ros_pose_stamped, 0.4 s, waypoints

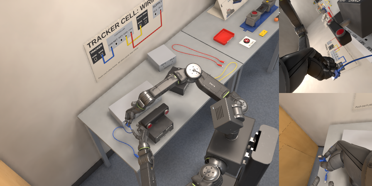R 598 96 253, -4 80 -59, 84 -29 -45, 2, tips 13 28 104, 13 48 106, 6 38 53, -8 36 47, -18 35 43. L 543 103 250, 96 -29 -2, 28 94 -20, 15, tips 12 -20 105, 12 -59 106, 5 -37 62, -8 -34 56, -18 -33 50. Base. Camera 12 753 1663, 35 -49 -79, -88 -45 -11
right_pose: {position: {x: 0.5985, y: 0.0960, z: 0.2530}, orientation: {x: -0.777, y: -0.439, z: -0.201, w: 0.403}}
right_gripper: {position: 0.0024}
right_thumb: {thumb_x: 0.0129, thumb_y: 0.0277, thumb_z: 0.1044}
right_index: {index_x: 0.0135, index_y: 0.0477, index_z: 0.1059}
right_middle: {middle_x: 0.0055, middle_y: 0.0378, middle_z: 0.0533}
right_ring: {ring_x: -0.0082, ring_y: 0.0356, ring_z: 0.0474}
right_little: {little_x: -0.0183, little_y: 0.0348, little_z: 0.0430}
left_pose: {position: {x: 0.5430, y: 0.1033, z: 0.2501}, orientation: {x: 0.035, y: 0.715, z: -0.171, w: 0.677}}
left_gripper: {position: 0.0149}
left_thumb: {thumb_x: 0.0121, thumb_y: -0.0201, thumb_z: 0.1047}
left_index: {index_x: 0.0124, index_y: -0.0587, index_z: 0.1058}
left_middle: {middle_x: 0.0054, middle_y: -0.0366, middle_z: 0.0623}
left_ring: {ring_x: -0.0080, ring_y: -0.0340, ring_z: 0.0556}
left_little: {little_x: -0.0179, little_y: -0.0330, little_z: 0.0498}
base: {forward: 0.0000, left: 0.0000, turn_left: 0.000}

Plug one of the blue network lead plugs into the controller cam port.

right_pose: {position: {x: 0.5897, y: 0.0876, z: 0.2622}, orientation: {x: -0.795, y: -0.370, z: -0.204, w: 0.435}}
right_gripper: {position: 0.0000}
right_thumb: {thumb_x: 0.0139, thumb_y: 0.0358, thumb_z: 0.1022}
right_index: {index_x: 0.0141, index_y: 0.0387, index_z: 0.1028}
right_ring: {ring_x: -0.0083, ring_y: 0.0351, ring_z: 0.0479}
right_little: {little_x: -0.0180, little_y: 0.0350, little_z: 0.0427}
left_pose: {position: {x: 0.5430, y: 0.1032, z: 0.2502}, orientation: {x: 0.034, y: 0.715, z: -0.171, w: 0.677}}
left_gripper: {position: 0.0147}
left_thumb: {thumb_x: 0.0123, thumb_y: -0.0195, thumb_z: 0.1047}
left_index: {index_x: 0.0131, index_y: -0.0592, index_z: 0.1058}
left_middle: {middle_x: 0.0053, middle_y: -0.0367, middle_z: 0.0622}
left_ring: {ring_x: -0.0081, ring_y: -0.0340, ring_z: 0.0550}
left_little: {little_x: -0.0176, little_y: -0.0331, little_z: 0.0490}
base: {forward: 0.0001, left: -0.0001, turn_left: 0.000}
